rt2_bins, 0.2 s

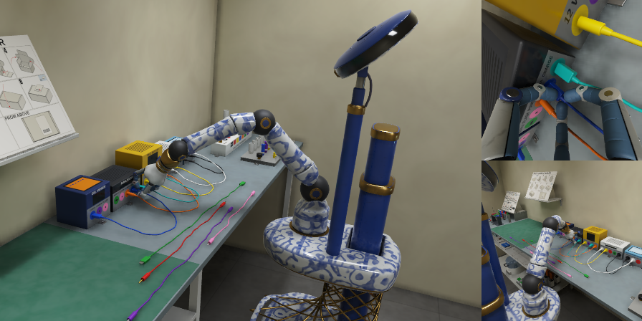R 684 260 841, 63 2 -78, -77 7 -63, 11, tips 0 -16 133, 11 6 132, -11 7 131. Base. Camera -187 1694 1573, 30 -90 -33, -94 -34 8

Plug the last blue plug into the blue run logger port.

0 128 128 128 128 128 128 223 128 129 128 129 129 129 126 129 129 128 128 128
